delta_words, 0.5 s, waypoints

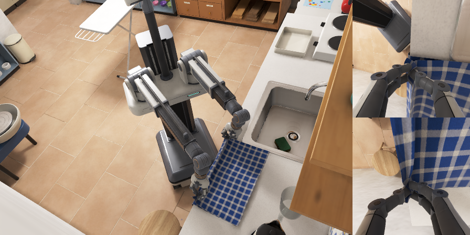R -124 1372 548, -18 94 -28, 87 2 -48, 0, tips 0 -10 145, 12 3 146, -12 4 148. L 64 1372 883, -28 95 15, 83 32 -46, 0, tips 0 4 145, 12 -7 145, -12 -9 146. Camera 2336, -14 78 61, 98 17 0

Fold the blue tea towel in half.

R left 6 down 23 away 4 tipaway 1t500530481i500478488m500475484 L left 6 down 26 away 4t500471481i500522489m500523487
